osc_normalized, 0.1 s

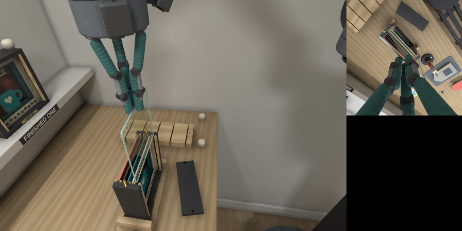R 581 -120 326, -1 0 -100, -97 23 1, 8. Base. Camera 510 190 547, -1 -77 -64, -100 6 -5

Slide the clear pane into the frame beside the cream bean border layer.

[-0.001, -0.001, -0.032, 0.000, 0.000, 0.000, 1.00, 0.000, 0.000, 0.000]
